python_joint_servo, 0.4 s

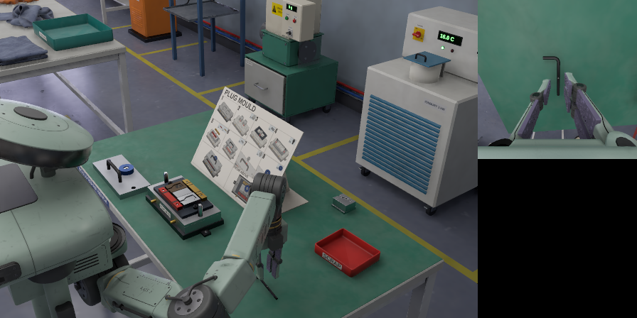R joints 84 106 -71 117 -67 99 -46, 597 -145 60, 0 0 -100, 99 -11 0, 24. Torso joints 506. Base. Camera -38 -960 984, 48 72 -50, 83 -56 0
arm.servo_j([1.459, 1.856, -1.237, 2.039, -1.163, 1.723, -0.804])
arm.gripper.move(0.024)
torso.move(0.506)
base.move(0.000, 0.000, 0.000)

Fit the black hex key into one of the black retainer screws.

arm.servo_j([1.459, 1.851, -1.242, 2.045, -1.173, 1.717, -0.801])
